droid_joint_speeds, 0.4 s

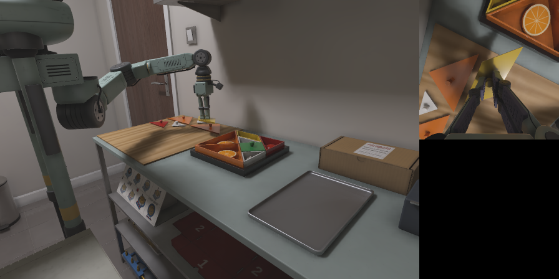R joints -49 103 81 99 73 96 12, 722 -28 110, -2 -3 -100, -90 -43 4, 13. Torso joints 618. Base. Camera 29 -857 369, 61 72 -33, 75 -66 -6

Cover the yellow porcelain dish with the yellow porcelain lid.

[0.68, 0.02, 0.11, -0.39, -0.02, -0.08, -0.31, 1.00, 0.000, 0.000, 0.000, 0.000]
